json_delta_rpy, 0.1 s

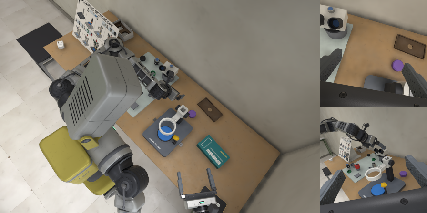R 253 -348 360, 55 83 -7, 83 -56 -1, 110. L 513 26 240, 67 7 -74, 11 -99 1, 110. Base. Camera 45 -296 1170, 33 28 -90, 75 -65 7

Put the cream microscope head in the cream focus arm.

{"left": {"position": {"x": 14.2, "y": 18.5, "z": -6.1}, "rotation": {"roll": 0.0, "pitch": 0.3, "yaw": 0.4}}}
